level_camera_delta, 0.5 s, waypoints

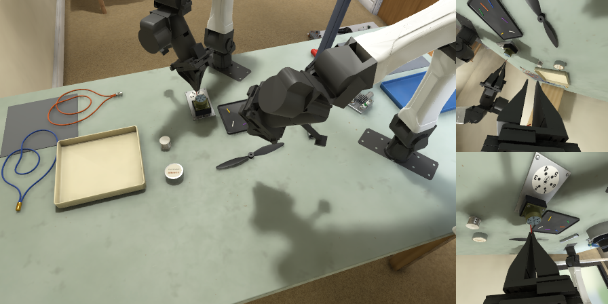R -89 583 641, 40 86 -32, 63 0 78, 2. L 56 517 436, -64 63 43, -38 22 -90, 16. Camera 673, 0 81 59, 100 0 0

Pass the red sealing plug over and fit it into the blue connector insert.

R501508500500500500498 L500500500
